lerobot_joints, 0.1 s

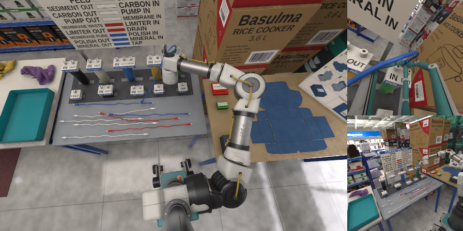R joints 122 25 -113 88 -137 68 -3, 857 -136 1025, 89 -23 -40, -22 -97 9, 5, tips 0 -9 197, -1 9 195, -7 6 197. Torso joints 241. Base. Camera 158 -15 1737, 35 -6 -93, -16 -99 0
{"j1.pos": 121.8, "j2.pos": 25.5, "j3.pos": -113.4, "j4.pos": 87.5, "j5.pos": -137.2, "j6.pos": 67.7, "j7.pos": -2.8, "grip.pos": 3, "thumb_x.pos": 0.0, "thumb_y.pos": -9.3, "thumb_z.pos": 196.5, "index_x.pos": -0.6, "index_y.pos": 8.6, "index_z.pos": 195.4, "middle_x.pos": -6.5, "middle_y.pos": 6.4, "middle_z.pos": 197.5, "t1.pos": 240.6, "forward.pos": 0.0, "left.pos": 0.0, "turn_left.pos": 0.0}

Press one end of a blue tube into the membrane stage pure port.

{"j1.pos": 123.1, "j2.pos": 24.6, "j3.pos": -114.2, "j4.pos": 84.0, "j5.pos": -130.5, "j6.pos": 65.1, "j7.pos": -15.8, "grip.pos": 32, "thumb_x.pos": 0.0, "thumb_y.pos": 25.3, "thumb_z.pos": 180.3, "index_x.pos": -33.1, "index_y.pos": -18.9, "index_z.pos": 171.6, "middle_x.pos": 33.1, "middle_y.pos": -19.3, "middle_z.pos": 171.0, "t1.pos": 240.6, "forward.pos": 0.0, "left.pos": 0.0, "turn_left.pos": 0.0}
